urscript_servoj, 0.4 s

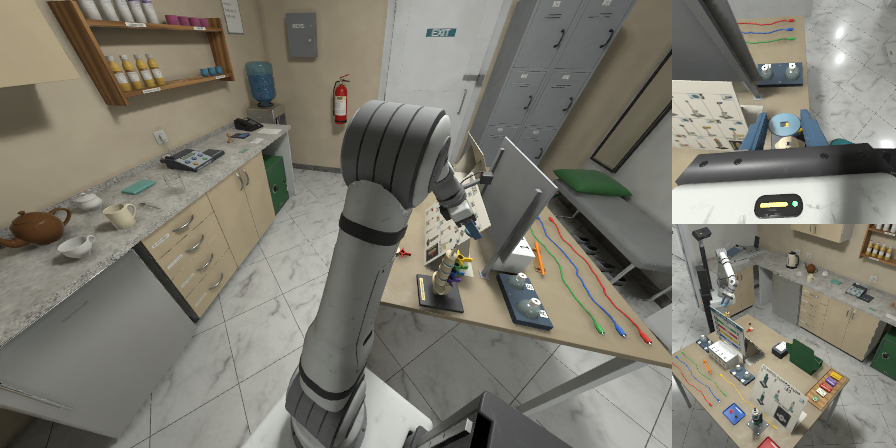R joints 86 15 106 129 -53 97, -36 -548 324, -60 -31 -74, -46 89 0, 44. Torso joints 501. Base. Head -52 39. Camera -24 82 743, 47 -61 -63, -79 -61 0
servoj([1.4939, 0.2695, 1.8423, 2.2471, -0.9163, 1.6932])
rq_move(153)
set_torso([0.501])
set_base([0.000, 0.000, 0.0000])
set_head([-0.9098, 0.6865])

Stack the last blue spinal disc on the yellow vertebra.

servoj([1.4698, 0.2764, 1.8846, 2.2200, -0.9017, 1.7581])
rq_move(176)
set_head([-0.9121, 0.6867])
